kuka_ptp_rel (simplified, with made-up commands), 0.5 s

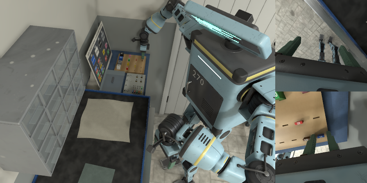R joints 69 107 -120 86 109 -37 -4, 69 -705 16, -1 1 -100, -50 -86 0, 31. L joints 94 46 -84 110 90 -94 64, 415 208 251, 0 0 -100, 0 -100 0, 110. Torso joints 519. Base. Camera 727 544 1098, -31 -61 -73, -91 41 5

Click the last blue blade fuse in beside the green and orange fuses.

R: PTP_REL {A1 -0.46, A2 0.95, A3 1.41, A4 0.93, A5 -0.86, A6 -0.88, A7 0.58}
R: GRIP(0.0)
